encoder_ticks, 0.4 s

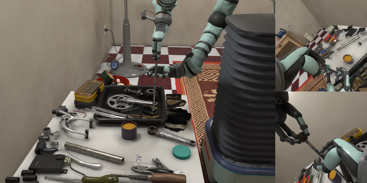R joints 33 11 -60 64 57 44 35, 489 75 583, 37 93 0, 93 -37 0, 9, tips 15 24 91, 15 55 92, 5 36 62. L joints 92 22 -92 86 122 -138 -131, 485 65 662, 6 2 -100, -4 -100 -2, 12, tips 12 -26 104, 17 -50 105, 3 -52 105. Torso joints 116. Camera 483 937 969, 7 -88 -46, -100 -8 0
2418,2173,1370,2778,2701,2552,2449,9,15,24,91,15,55,92,5,36,62,3092,2298,1003,3030,3437,481,554,12,12,-26,104,17,-50,105,3,-52,105,116

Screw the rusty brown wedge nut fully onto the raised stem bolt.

2418,2176,1366,2773,2696,2558,2456,10,15,24,91,15,55,92,5,36,62,3093,2298,1003,3031,3438,481,554,0,14,-41,99,17,-40,102,4,-45,102,116
